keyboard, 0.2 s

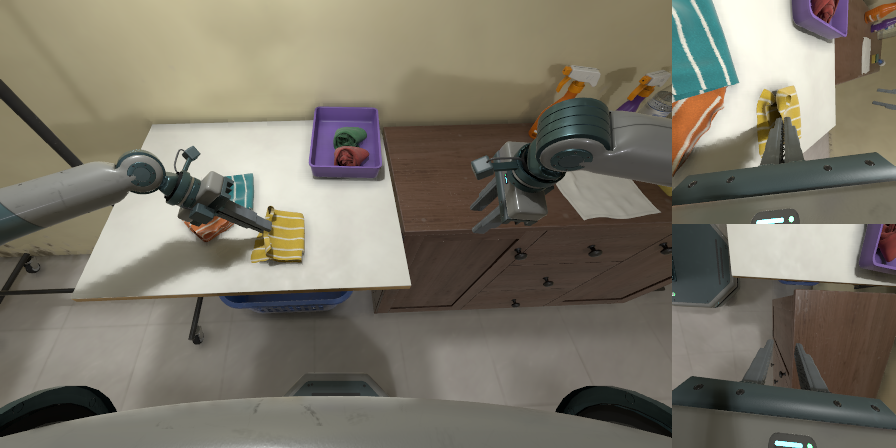R 296 499 351, 0 98 21, 9 -21 97, 40. L -164 567 373, 69 72 3, 72 -69 4, 3. Base. Head 0 56. Camera 1445, 0 83 56, 100 0 0

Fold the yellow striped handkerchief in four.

L> a3 f11 w1 l3 x3
